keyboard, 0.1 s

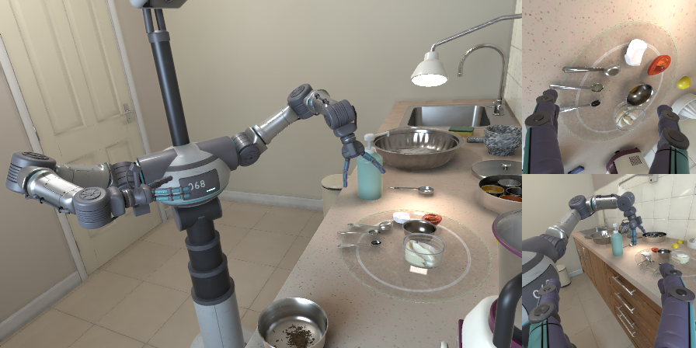R -217 277 703, 81 7 58, 58 4 -81, 83, tips 0 -50 96, 8 49 97, -8 49 97. L 222 365 842, 29 93 -22, 93 -33 -17, 83, tips 0 50 96, 8 -50 97, -8 -50 97. Camera 509, -4 36 93, 99 12 0

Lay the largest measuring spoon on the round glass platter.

esc
